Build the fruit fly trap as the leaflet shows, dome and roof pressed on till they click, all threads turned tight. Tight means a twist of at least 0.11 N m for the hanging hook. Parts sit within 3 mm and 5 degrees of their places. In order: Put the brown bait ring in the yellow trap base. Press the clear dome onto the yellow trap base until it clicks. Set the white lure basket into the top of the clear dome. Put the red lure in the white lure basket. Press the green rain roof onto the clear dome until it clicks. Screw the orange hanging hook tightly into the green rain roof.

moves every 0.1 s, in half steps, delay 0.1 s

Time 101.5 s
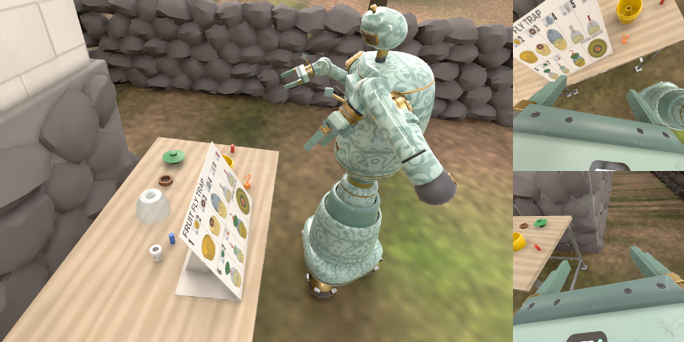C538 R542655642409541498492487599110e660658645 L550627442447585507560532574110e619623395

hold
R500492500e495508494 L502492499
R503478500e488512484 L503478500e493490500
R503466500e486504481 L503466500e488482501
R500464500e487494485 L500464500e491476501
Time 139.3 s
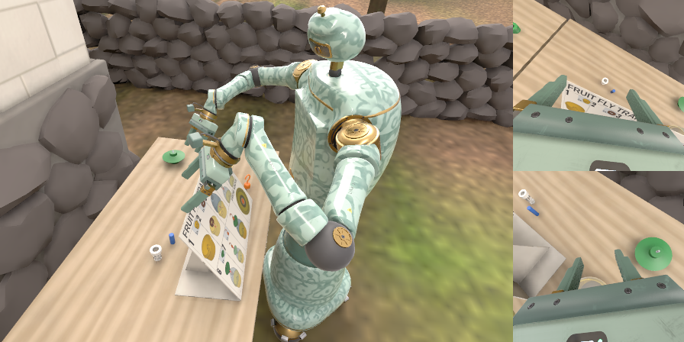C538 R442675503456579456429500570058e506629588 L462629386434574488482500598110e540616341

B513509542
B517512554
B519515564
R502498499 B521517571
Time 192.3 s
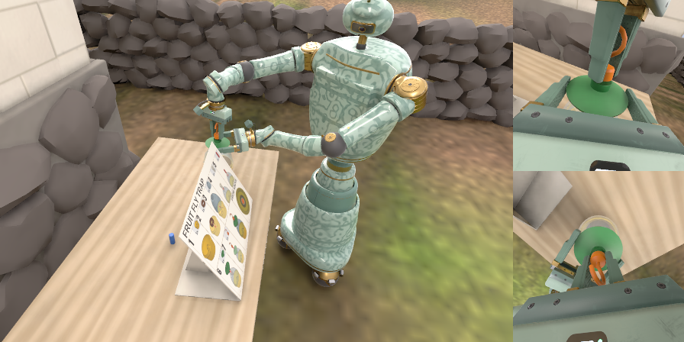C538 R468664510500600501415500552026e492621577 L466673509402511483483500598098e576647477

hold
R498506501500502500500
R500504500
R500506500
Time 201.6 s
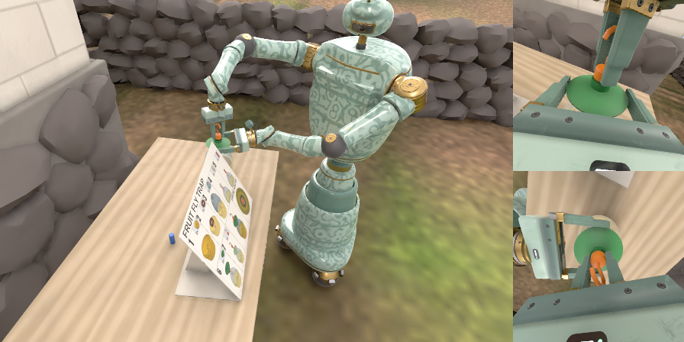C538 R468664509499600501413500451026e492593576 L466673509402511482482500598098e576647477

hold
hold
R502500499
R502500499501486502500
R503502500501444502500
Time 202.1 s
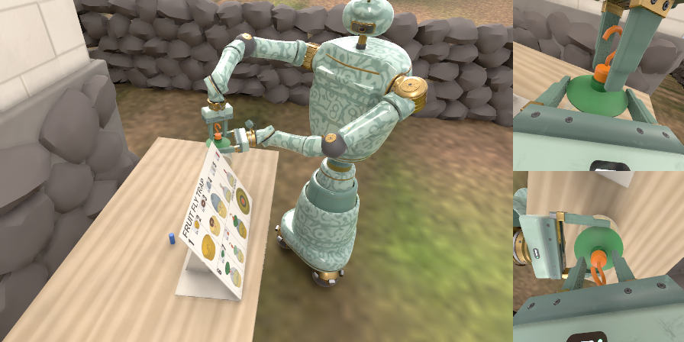C538 R468664510499600501413500451047e492593576 L466673509402511482482499598098e576647477

R506502501500406500500
R504502502502390499500
R501500502502390499500
R500500500502388499500
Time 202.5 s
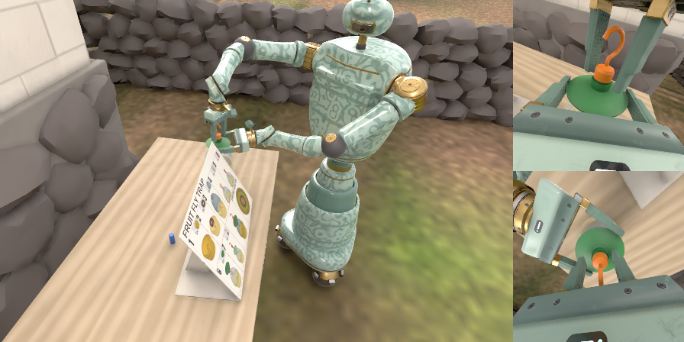C538 R469664510499600501453500412047e491597577 L466673509402511482482500598098e576647477

R500498500500388500500
R500498500500388500500
R500500500502388499500
R500500500503388500500
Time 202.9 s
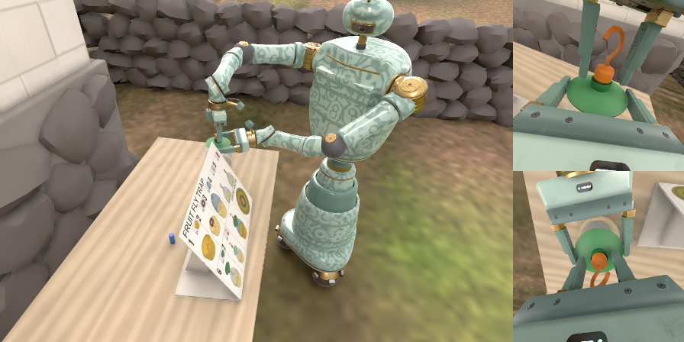C538 R469664510499600500523501403047e490602579 L466673509402511482482500598098e576647477

R502498499503388500500
R503498500502388499500
R503500500502388499500
R501500502500388500500e500514503
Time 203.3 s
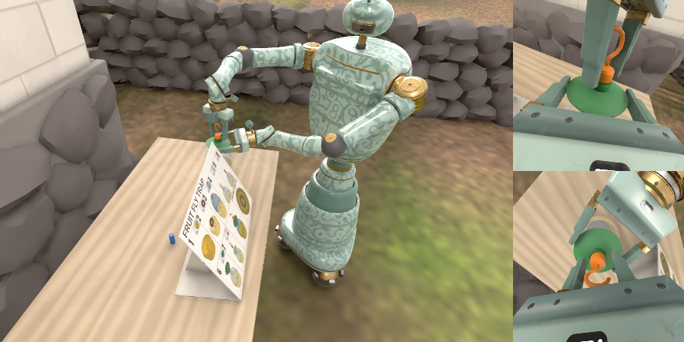C538 R469664510499600501591501459047e490607578 L466673509402511482482500598098e576647477

R500500500500388500500
R500498500500388500500
R501500502503402500476
R501498502501444502500
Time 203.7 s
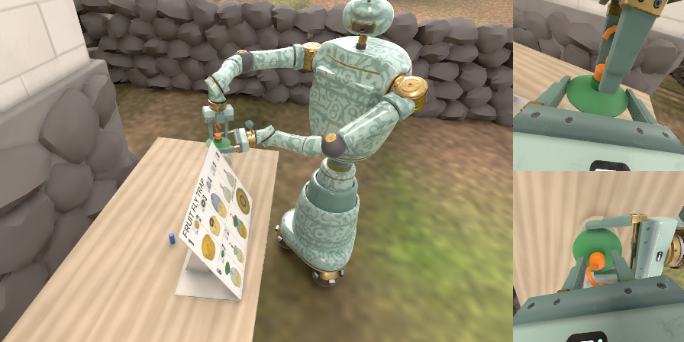C538 R469664510499600500592501539047e490611579 L466673509402510482482500598098e576647477

R502498499500480500500
hold
hold
hold
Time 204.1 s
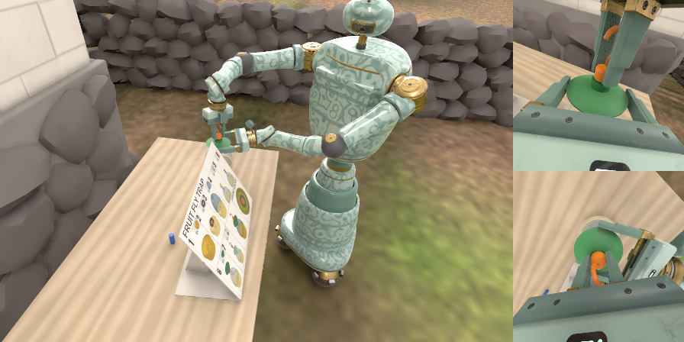C538 R469664510499600501579501561026e491612579 L467673509402511482482500598098e576647477

R503500500500546500500
R503500500498592501500
R503500500498614501500
R503500500497614500500
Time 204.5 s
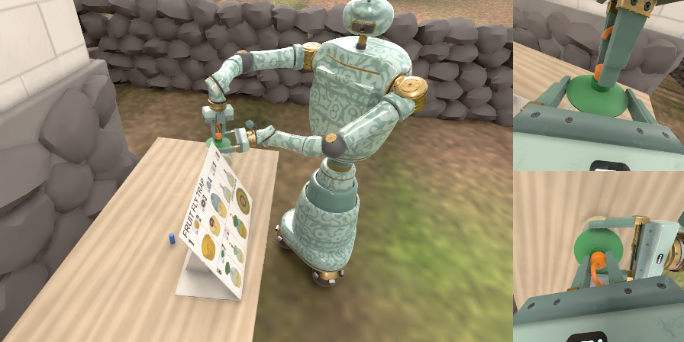C538 R469664510498600501597501524026e490611579 L467673509402510483482499598098e576647477

R503500500497614500500
R503500500498614501500
R503500500500614500500
R503500500500612500500
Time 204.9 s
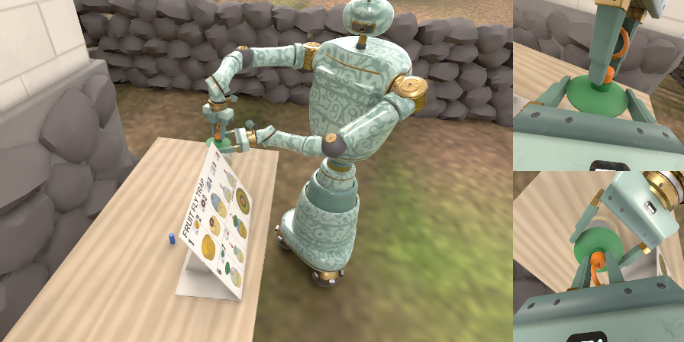C538 R469664510498600501583502445026e490606579 L467673509402510483482499598098e576647477

R503500500498612501500
R503500500498612501500
R502500503498614501500
R502500503500614500500
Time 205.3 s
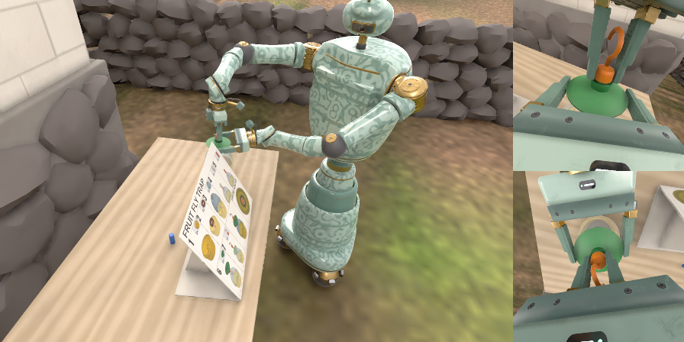C538 R469664510498600501517501401026e490602578 L467673509402510483482499598098e577647477

R501500502499614498500
R503500500500612500500e505472494
R504500502500614500500
R504500502500604500500
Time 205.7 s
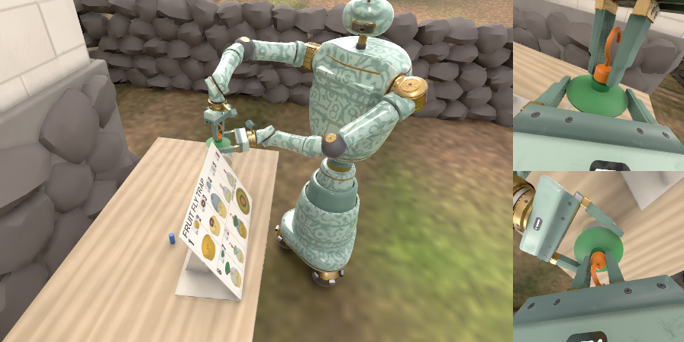C538 R469664510499600501439500421026e491597577 L467673509402511483483500598098e576647477

R502500503500568500500
R502500503500528500500
hold
hold
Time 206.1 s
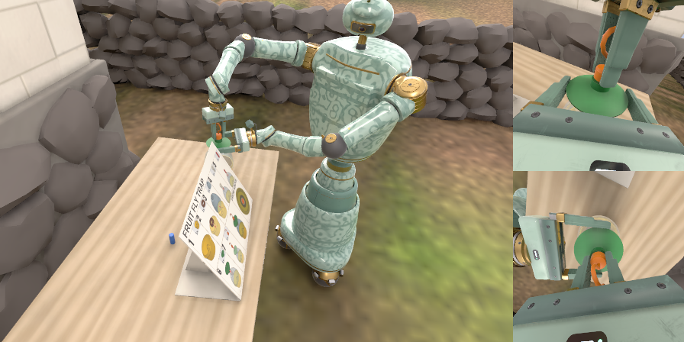C538 R469664510498600501413499451026e492594577 L467673509402510483483500598098e576647477

R500498500500500500500
hold
hold
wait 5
R500498500500500500521
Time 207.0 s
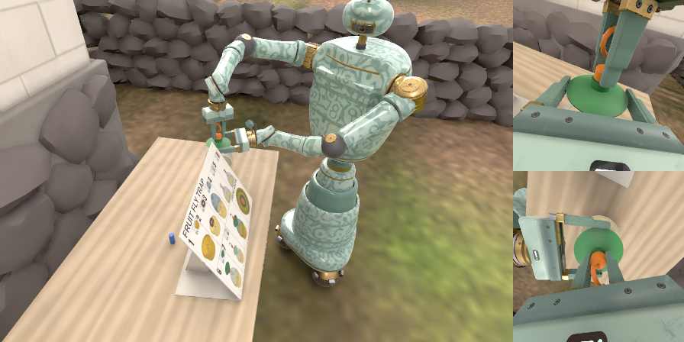C538 R469664510499600501413499451026e492594576 L467673509402511483483500598098e576647477

hold
hold
R503500500500470500500
R504500502500422500500
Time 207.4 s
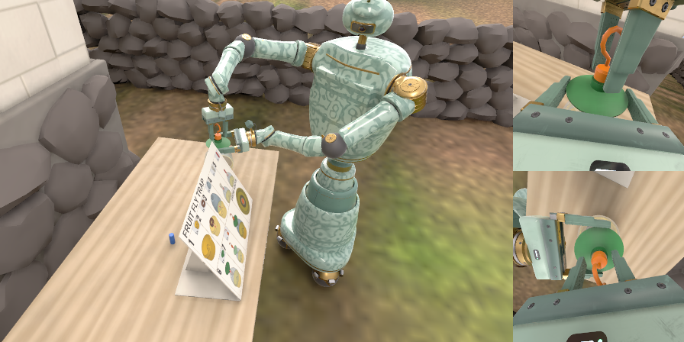C538 R469664510499600501413499451047e492594576 L466673509402511482482499598098e576647477

R502500503503390500500
R501500502503382500500
R502500499502380499500
R500500500502380499500
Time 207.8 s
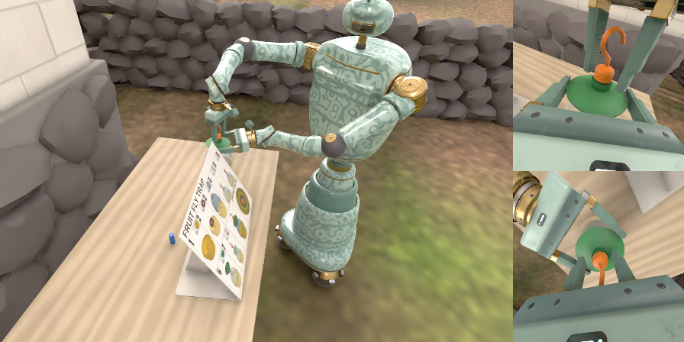C538 R469664510498600501463501407047e491598578 L466673509402511482482499598098e576647477

R501500502502382499500
R501498502500382500500
R500498500500382500500
R500500500502382499500
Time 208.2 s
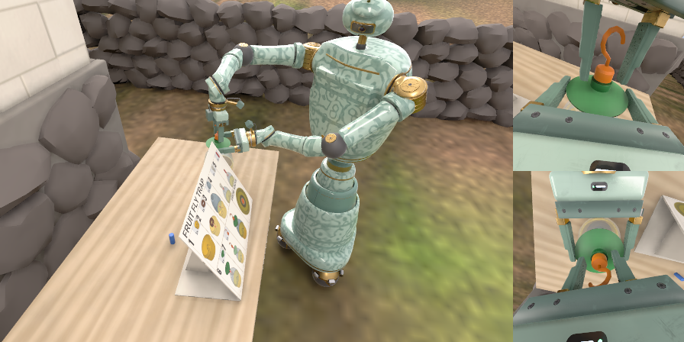C538 R469664510499600501548501412047e490604579 L466673509402511482482499598098e576647477

R502500499503382500500
R502500499503382500500
R501498502502382499500
R501498502502380499500
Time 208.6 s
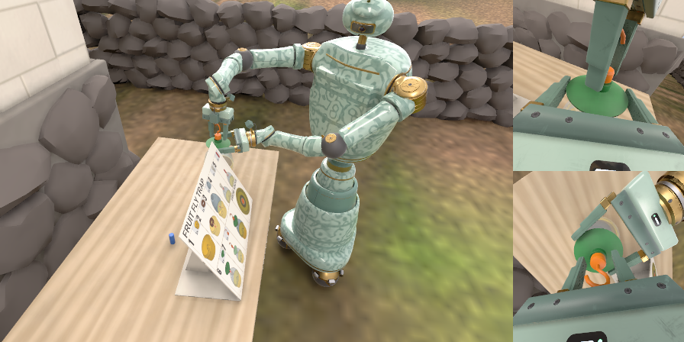C538 R469665510499600501598502480047e490609579 L466673509402511482482499598098e576647477

R500500500500382500500e501516502
R502500499501380502500
R502498499501382502500
R501498502503382500500
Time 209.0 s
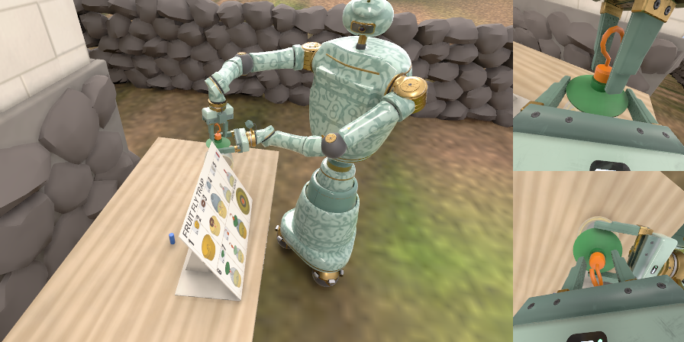C538 R469665510499600501579501562047e491613579 L466673509402511482482499598098e576647477

R500498500502382499500
R500500500502380499500
R500500500501382502500
R501500502501382502500
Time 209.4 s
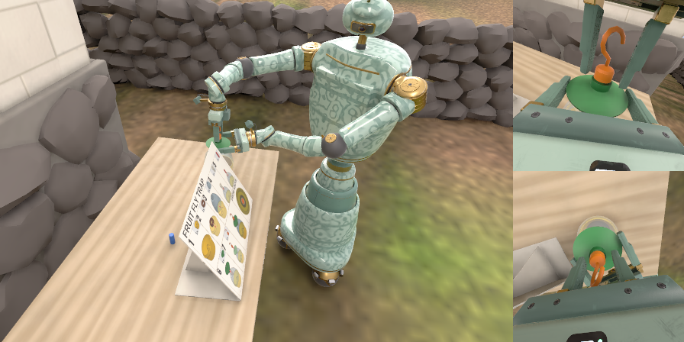C538 R469665510499600501503499600047e491618578 L466673509402511482482499598098e576647477

R503498500502382499500
R502498499502382499500
R500500500503382500500
R501500502501382502500
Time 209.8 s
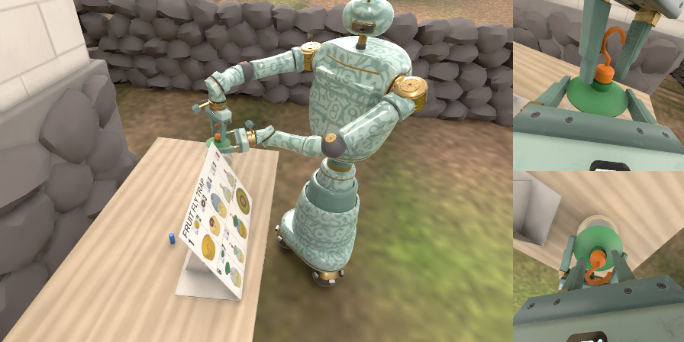C538 R469665510499600501426499567047e492622577 L466673509402511482482499598098e576647477

R501498502500382500500
R500498500502382499476
R500498500503412500500
R501500502501458502500
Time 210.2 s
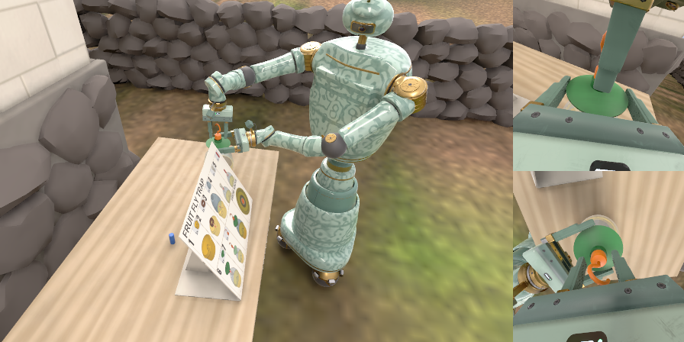C538 R469665510499600501401499487047e494627576 L466673509402511482482500598098e576647477

hold
R500500500500498500500
hold
hold
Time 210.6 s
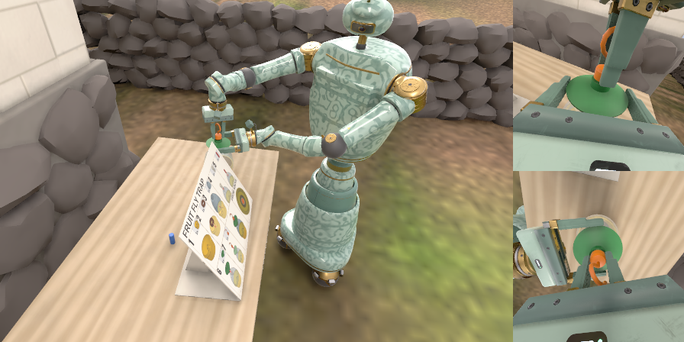C538 R469665510498600501405499468026e494628575 L467673509402511482482499598098e576647477

hold
R503500500499548498500
R504500499497596500500
R503500500497618500500
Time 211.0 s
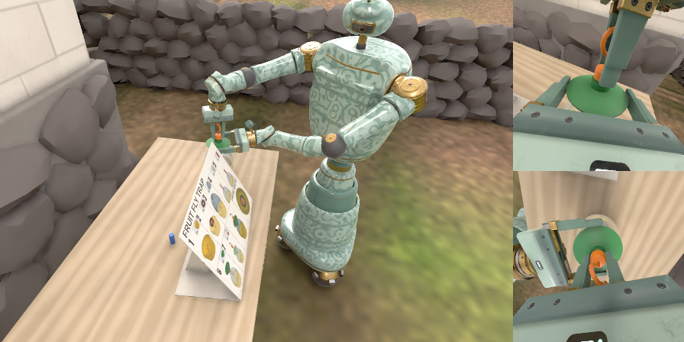C538 R469665510499600501402499480026e494627576 L467673509402511482482499598098e576647477

R502500499497618500500
R502500499498618501500
R500500500498616501500
R500500500498618501500
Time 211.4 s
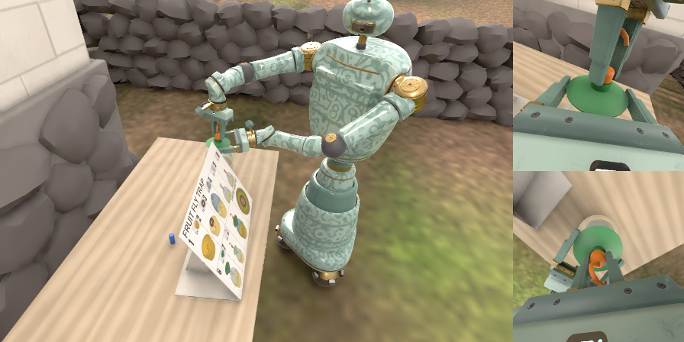C538 R469665510499600501421498561026e492622577 L466673509402511482482499598098e576647477

R500500503498618501500
R500500503498618501500
R500500503498618501500
R500500503498618501500
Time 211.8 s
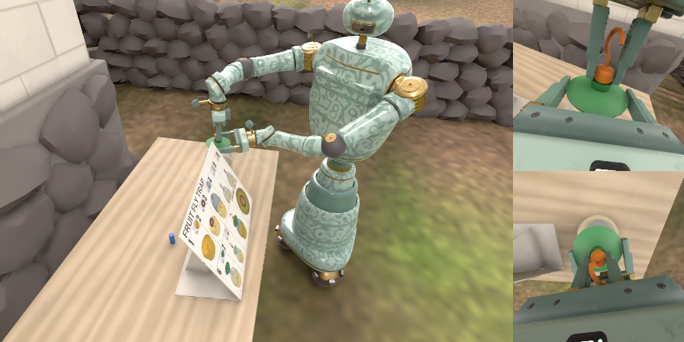C538 R469665510499600501495499600026e491617578 L466673509402511483483500598098e576647477

R500500503498618501500
R500500503498616501500
R500500503498618501500
R500500503500618500500
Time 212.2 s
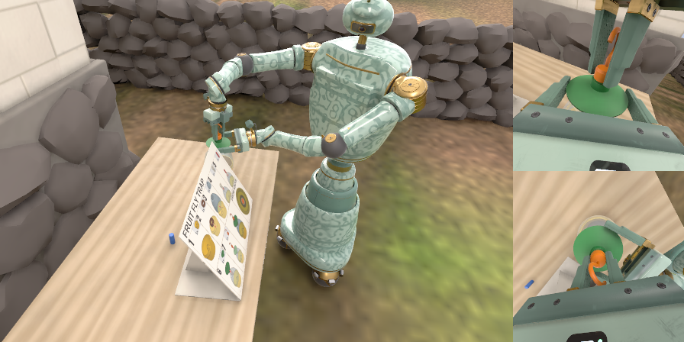C538 R469665510499600501572500569026e491613579 L467673509402510483483500599098e576647477

R501500504500618500500
R501500504498618501500
R502502503498618501500
R502502503500618500500
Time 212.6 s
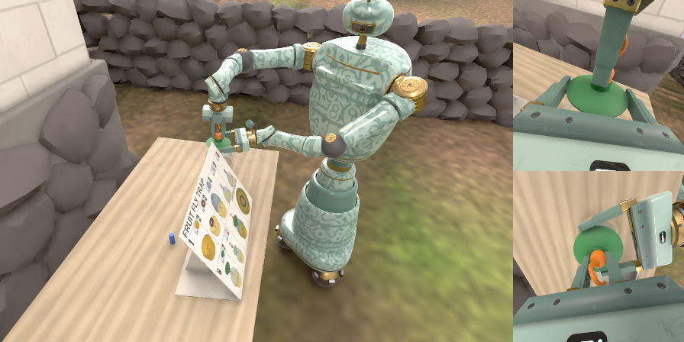C538 R469664510499600500599501490026e490608579 L467673510402510483483500599098e576647477

R502502503500616500500
R504502502500616500500
R505502504500618500500
R504502502500618500500
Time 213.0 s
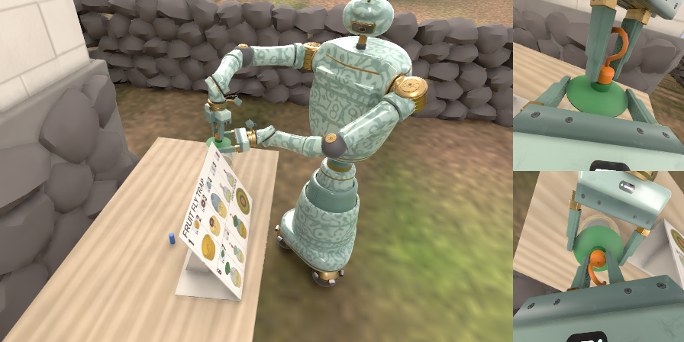C538 R468664510498600501557502418026e490604579 L467673510402510483483500599098e576647477

R504502502499616498500
R506502501499616498500
R506502501500618500500
R506502501500618500500
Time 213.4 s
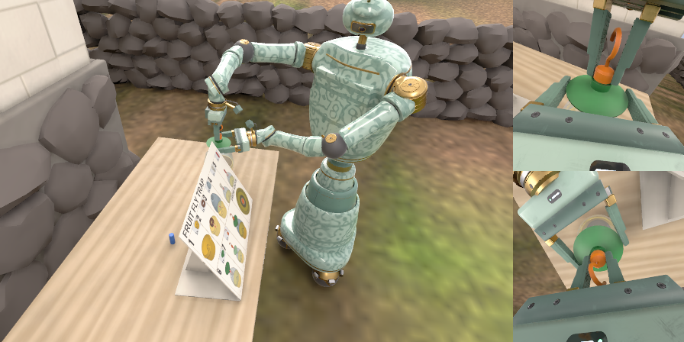C538 R468664510499600501486500401026e491599578 L467673509402511483483499598098e577647477

R506502501498608501500
R506502501500570500500
R504502499500526500500
hold
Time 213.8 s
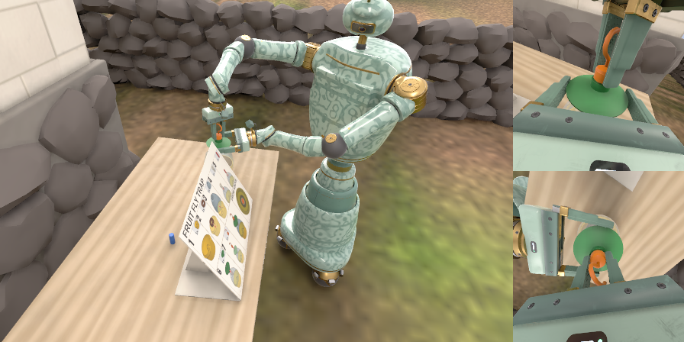C538 R468664510498600501419499442026e491595577 L467673509402511483483499598098e577647477

hold
R500500500500500500500
hold
hold
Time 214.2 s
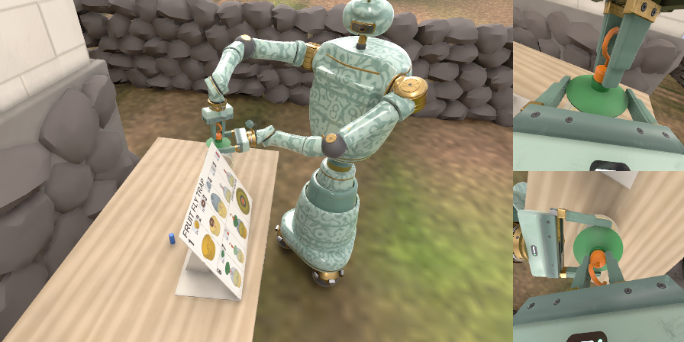C538 R468664510499600501415499447026e491595577 L467673509402511483482499598098e576647477

hold
R500498500500500500500
hold
hold
hold
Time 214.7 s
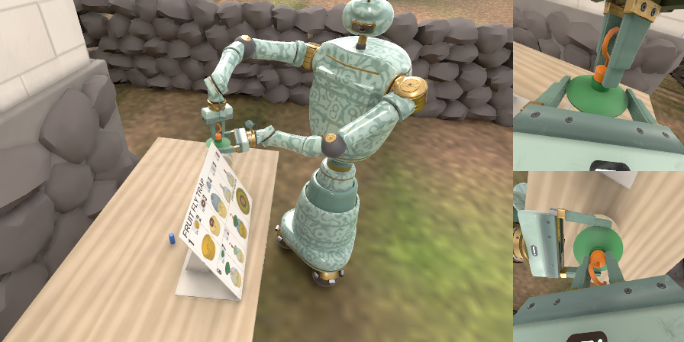C538 R468664510499600501415499447026e491595577 L466673509402511483482499598098e576647477

R503498500500500500521
hold
hold
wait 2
R503500500501468502500
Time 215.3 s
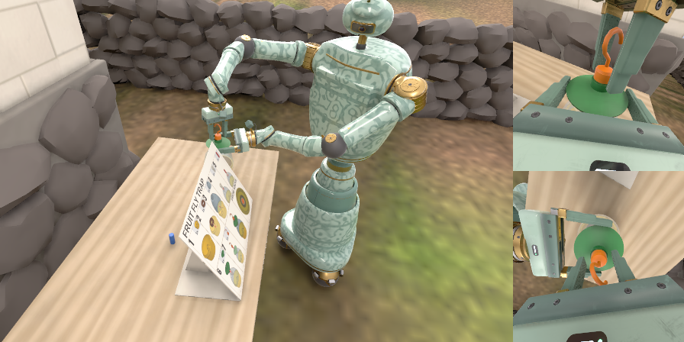C538 R468664510499600501415500447047e491595577 L466673509402511482482499598098e576647477

R506502501501420502500
R506502501502390499500
R503500500502382499500
R500498500502384499500
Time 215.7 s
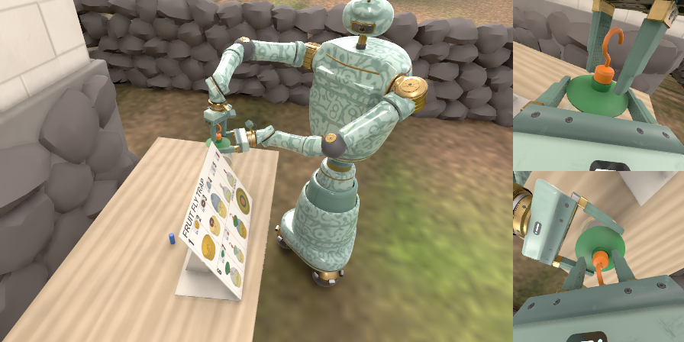C538 R469665510498600501441500420047e491598578 L466673509402511482482499598098e576647477

R502498499502384499500
R500500500500382500500
R500500500500382500500
R501500502503380500500
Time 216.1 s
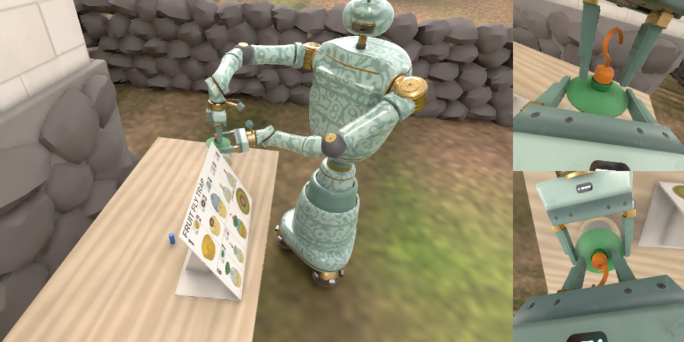C538 R469665510499600501522501402047e490604579 L466673509402511482482499598098e576647477

R502498499503382500500
R502498499502384499500
R502498499502382499500
R503500500500382500500
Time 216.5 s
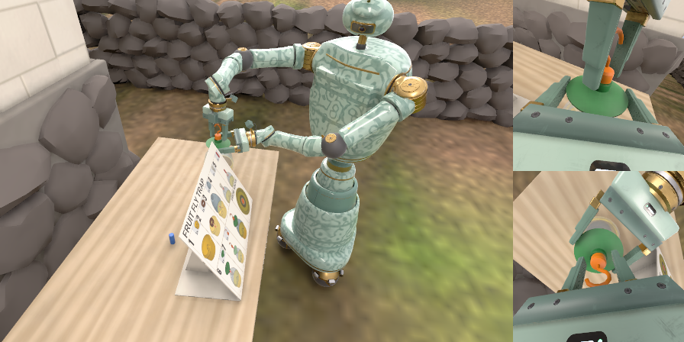C538 R469665510499600501593501463047e490609579 L466673509402511482482499598098e576647477

R503500500500382500500
R500500500501384502500
R500498500503384500500
R500498500503380500500
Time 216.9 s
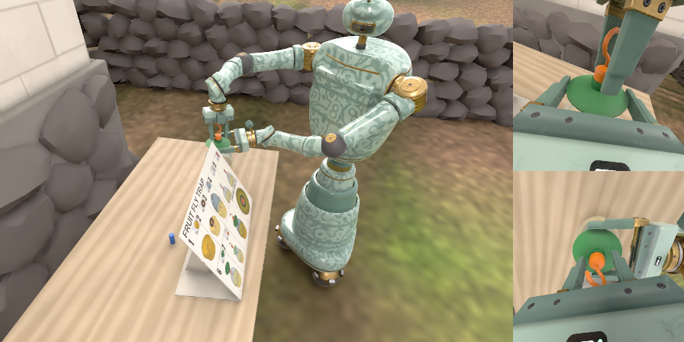C538 R469665510499600501589501546047e491614579 L466673509402511482482499598098e576647477

R500498500502382499500
R503500500500382500500
R503500500501384502500
R500498500501384502500
